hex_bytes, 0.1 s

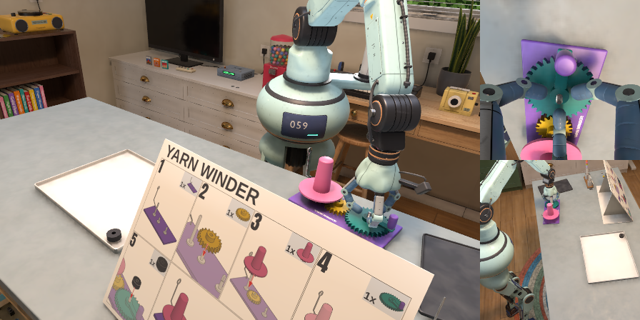R 312 483 652, 2 100 0, -93 2 -36, 33, tips 0 -26 131, 21 12 132, -21 11 132. Base. Camera 515, 2 47 88, 100 -4 0

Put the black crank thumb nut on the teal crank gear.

8017FF7547EC804800B2F80080F8067F37F77FE800800800800800800
